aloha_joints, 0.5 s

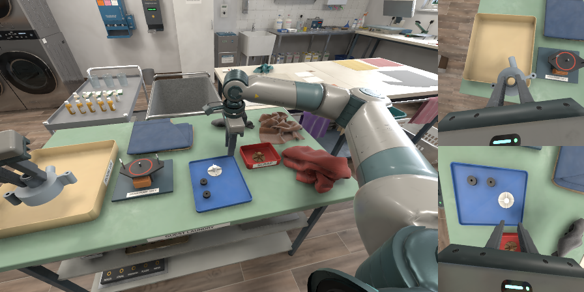R joints 87 53 -81 112 -96 95 -16, 590 -298 107, 12 -3 -99, 95 -27 12, 37. L joints 87 51 -67 122 -105 101 69, 601 265 203, 41 2 -91, 5 -100 0, 29. Torso joints 682. Base. Head -25 40. Camera 133 -36 557, 69 -33 -64, -43 -90 0
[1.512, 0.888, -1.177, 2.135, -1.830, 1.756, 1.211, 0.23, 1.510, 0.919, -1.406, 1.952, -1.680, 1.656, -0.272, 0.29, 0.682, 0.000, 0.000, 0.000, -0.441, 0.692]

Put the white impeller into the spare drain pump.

[1.513, 0.889, -1.176, 2.138, -1.829, 1.756, 1.213, 0.15, 1.469, 0.779, -1.409, 1.869, -1.619, 1.675, -0.046, 0.29, 0.682, 0.000, 0.000, 0.000, -0.441, 0.692]
